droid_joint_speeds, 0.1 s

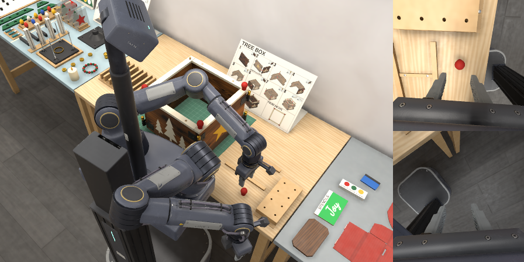R joints 13 -68 -68 133 -71 74 -23, -70 -424 166, 0 1 -100, -52 -85 -1, 49. L joints -44 91 53 66 -68 75 4, 229 -316 105, 0 1 -100, -98 18 0, 47. Torso joints 586. Base. Camera -523 -569 1313, 54 35 -77, 56 -83 1

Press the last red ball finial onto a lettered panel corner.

[-0.02, 0.00, -0.05, 0.00, -0.03, -0.03, 0.03, 0.56, -0.01, 0.15, -0.06, -0.06, -0.06, -0.10, -0.02, 0.58, 0.005, 0.000, 0.000, 0.00]
